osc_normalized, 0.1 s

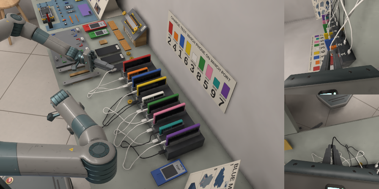R 474 -113 102, 25 -9 -96, 33 94 0, 7. L 706 250 113, 67 -74 -5, 0 7 -100, 11. Base. Camera 435 -801 1122, 26 60 -75, 92 -40 0

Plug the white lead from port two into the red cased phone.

[0.002, 0.000, -0.001, 0.000, 0.000, 0.000, 1.00, 0.033, -0.004, -0.001, -0.010, 0.009, -0.003, 1.00, 0.000, 0.000, 0.000]
